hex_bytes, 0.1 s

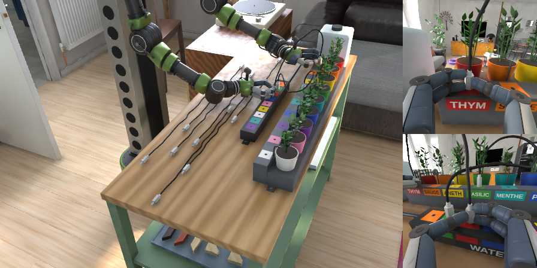R 242 771 1275, 97 5 -23, -23 -5 -97, 7, tips 0 -10 128, 12 14 132, -12 13 132. L 453 735 1432, 88 2 -47, -47 5 -88, 6, tips 0 10 127, 12 -13 132, -12 -13 132. Base. Camera 1627, -4 61 79, 100 6 0

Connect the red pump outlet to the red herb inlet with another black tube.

8008077F9800800800E4B8007E77F88008167F68008127F57FD7FD7F8800800800E678008168038007EA7F98007EE7F6800800800
